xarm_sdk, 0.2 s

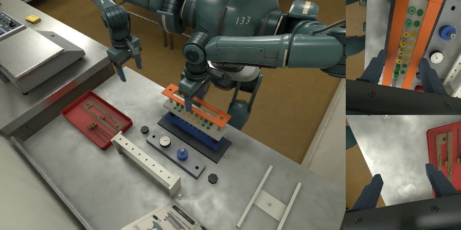R 324 -265 223, 0 0 -100, 98 -18 0, 74. L 344 6 209, 1 0 -100, 98 -19 1, 55. Base. Camera 741 172 730, -49 -32 -81, -47 88 -6
right.set_servo_cartesian([324.2, -264.5, 223.0, 180.0, 0.2, 79.4])
right.set_gripper_position(569)
left.set_servo_cartesian([343.8, 5.7, 209.4, 179.6, 0.2, 79.1])
left.set_gripper_position(425)
base.move(0.0, 0.0, 0.0)

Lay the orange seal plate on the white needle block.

right.set_servo_cartesian([324.2, -264.4, 223.0, 180.0, 0.2, 79.4])
left.set_servo_cartesian([343.7, 4.9, 201.4, 179.6, 0.3, 79.1])
left.set_gripper_position(348)
base.move(-0.1, 0.2, 0.0)
